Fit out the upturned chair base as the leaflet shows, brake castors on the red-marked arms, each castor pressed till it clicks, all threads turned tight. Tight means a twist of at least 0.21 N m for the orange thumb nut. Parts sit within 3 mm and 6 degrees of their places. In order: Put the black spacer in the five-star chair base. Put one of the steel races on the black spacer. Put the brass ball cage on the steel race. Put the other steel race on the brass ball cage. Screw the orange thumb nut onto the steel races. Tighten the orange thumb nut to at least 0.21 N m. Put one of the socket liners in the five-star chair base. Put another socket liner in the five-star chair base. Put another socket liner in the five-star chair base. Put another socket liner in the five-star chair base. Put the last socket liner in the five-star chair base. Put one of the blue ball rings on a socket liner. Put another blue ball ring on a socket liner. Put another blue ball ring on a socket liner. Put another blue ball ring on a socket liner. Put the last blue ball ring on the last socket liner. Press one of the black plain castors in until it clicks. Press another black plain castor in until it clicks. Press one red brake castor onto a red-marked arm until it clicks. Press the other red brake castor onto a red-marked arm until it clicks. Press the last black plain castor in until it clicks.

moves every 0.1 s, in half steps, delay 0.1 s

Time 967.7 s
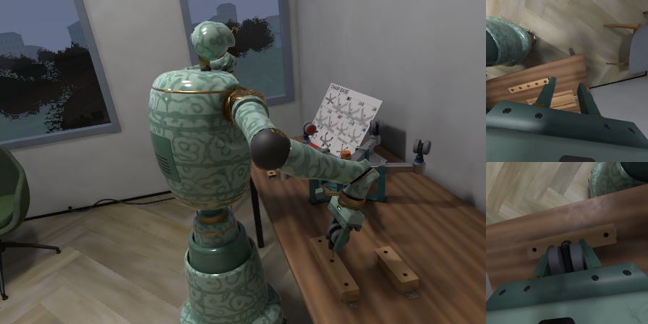C524 R542659441464593493483501599046e504573421 L471613690500600500533500594042e402572672

R509428543500486500500
R512420561500484500500
R516418575502482501500
R516422582502480501500e549480511
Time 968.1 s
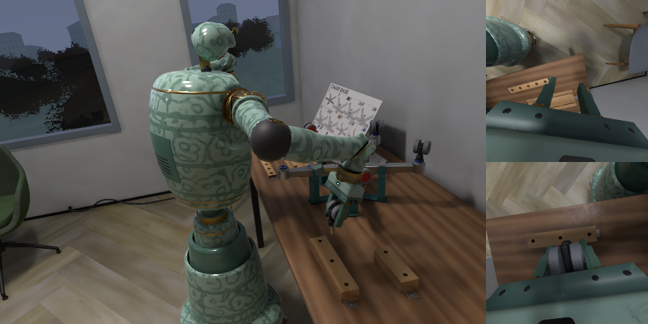C524 R545644451466593489473501596046e505568421 L471613690500600500533500594042e402572672

R516426586502480501500e559488514
R512434593500482500500e573492523
R509442598500482500500e581498528
R505450604502480501500e591508538
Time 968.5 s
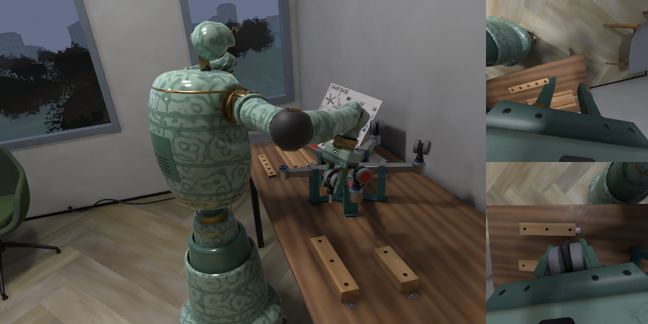C524 R548629470468594485460501592046e517564424 L471613690500600500533500594042e402572672

R501456608502482501500e596516546
R494462611502482501500
R491466611502482501500
R488468609502480501500
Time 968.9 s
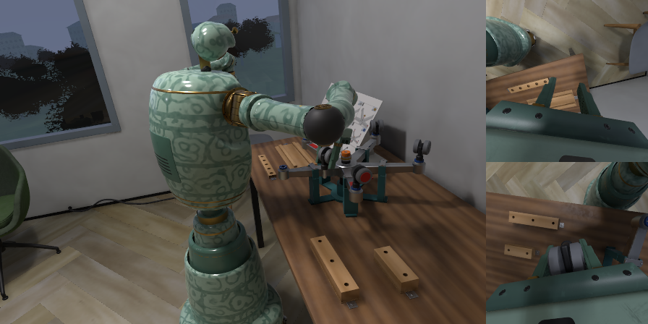C524 R549621492471594481448501585046e537567433 L471613690500600500533500594042e402572672

R481468610502480501500e599530599
R473470607500482500500e589502607
R463472604500482500500e577480612
R447482596503482499500e562480614
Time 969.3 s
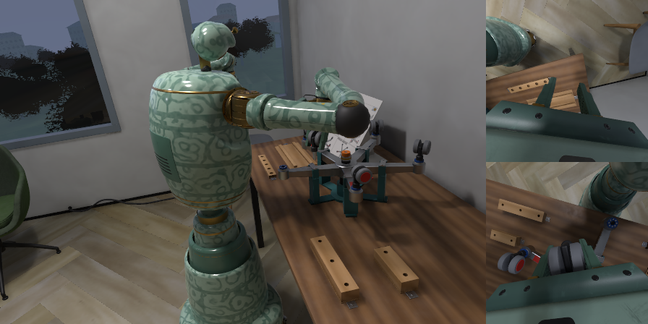C524 R545614515473594477436501577046e558572453 L471613690500600500533500594042e402572672

R435492589503482499500e551492617
R425506578502482501500
R420520566502484501500
R432536548502486501500
